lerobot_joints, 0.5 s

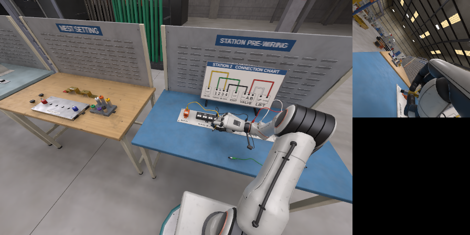R joints 20 47 97 -71 -104 51, 632 73 96, 31 62 -72, -8 77 63, 0, tips 23 51 154, 26 78 156, 9 64 89, -14 61 80, -31 59 72. Torso joints 572. Base. Camera 20 177 780, 67 19 -72, 27 -96 0
{"j1.pos": 20.2, "j2.pos": 46.7, "j3.pos": 97.4, "j4.pos": -70.8, "j5.pos": -103.8, "j6.pos": 51.0, "grip.pos": 0, "thumb_x.pos": 23.0, "thumb_y.pos": 50.5, "thumb_z.pos": 154.4, "index_x.pos": 26.2, "index_y.pos": 77.8, "index_z.pos": 156.1, "middle_x.pos": 9.4, "middle_y.pos": 63.8, "middle_z.pos": 88.8, "ring_x.pos": -14.2, "ring_y.pos": 60.6, "ring_z.pos": 79.6, "little_x.pos": -31.2, "little_y.pos": 59.3, "little_z.pos": 72.3, "t1.pos": 572.1, "forward.pos": 0.0, "left.pos": 0.0, "turn_left.pos": 0.0}

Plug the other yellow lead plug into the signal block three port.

{"j1.pos": 12.5, "j2.pos": 34.4, "j3.pos": 123.7, "j4.pos": -36.4, "j5.pos": -82.0, "j6.pos": 7.1, "grip.pos": 0, "thumb_x.pos": 27.6, "thumb_y.pos": 73.2, "thumb_z.pos": 142.8, "index_x.pos": 30.7, "index_y.pos": 57.6, "index_z.pos": 143.3, "middle_x.pos": 9.4, "middle_y.pos": 63.8, "middle_z.pos": 88.7, "ring_x.pos": -14.8, "ring_y.pos": 60.7, "ring_z.pos": 79.2, "little_x.pos": -30.4, "little_y.pos": 58.7, "little_z.pos": 72.9, "t1.pos": 572.1, "forward.pos": 0.1, "left.pos": -0.2, "turn_left.pos": 0.0}
